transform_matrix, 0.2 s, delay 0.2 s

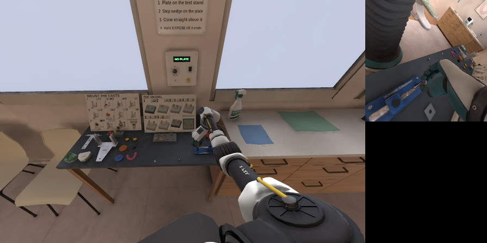R 490 -359 66, 0 0 -100, -13 99 0, 9, tips 16 34 124, 24 59 125, 6 58 125, -10 43 56, -22 42 51. Base. Head -26 41. Camera 68 -42 728, 68 -32 -66, -43 -90 0
matrix: -0.992 -0.130 -0.002 0.490 -0.130 0.992 -0.003 -0.359 0.003 -0.003 -1.000 0.066; gripper: 0.009; thumb: 0.016 0.034 0.124; index: 0.024 0.059 0.125; middle: 0.006 0.058 0.125; ring: -0.010 0.043 0.056; little: -0.022 0.042 0.051
base: 0.000 0.000 0.000
head: -0.446 0.712

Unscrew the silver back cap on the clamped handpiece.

matrix: -0.940 0.340 0.001 0.489 0.340 0.940 -0.007 -0.360 -0.003 -0.006 -1.000 0.066; gripper: 0.015; thumb: 0.016 0.032 0.124; index: 0.024 0.062 0.125; middle: 0.006 0.061 0.125; ring: -0.010 0.044 0.055
head: -0.444 0.711
